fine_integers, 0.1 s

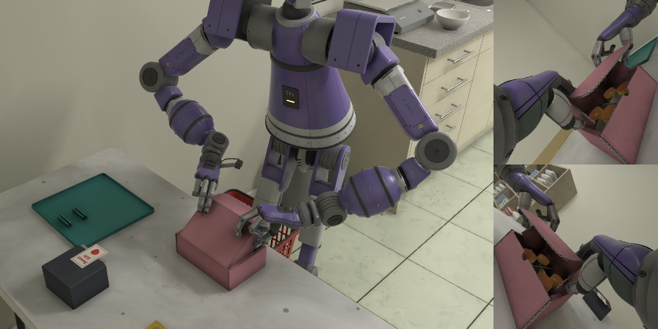R 364 -80 116, 67 18 -72, 61 43 67, 42, tips 15 18 124, 24 76 125, 6 75 125, -10 40 66. L 399 86 116, 54 -43 -72, -38 64 -67, 42, tips 16 -18 124, 24 -75 125, 6 -75 125, -10 -40 66. Base. Camera 1358 671 1054, -72 -44 -54, -54 84 2
36373,-8013,11602,12584,21703,7090,4233,1544,1806,12421,2371,7555,12525,634,7522,12505,-1000,4032,6619,39918,8638,11581,-8028,24601,-8639,4239,1553,-1801,12436,2357,-7535,12503,605,-7545,12531,-1006,-4043,6611,0,0,0

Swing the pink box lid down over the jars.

36392,-7994,11611,12592,21704,7082,4133,1687,1925,12427,2364,7379,12514,650,7507,12569,-1002,4031,6629,40106,8849,11780,-8037,24614,-8625,4388,1653,-1701,12436,2457,-7635,12603,605,-7745,12531,-1005,-4069,6580,-7,17,0
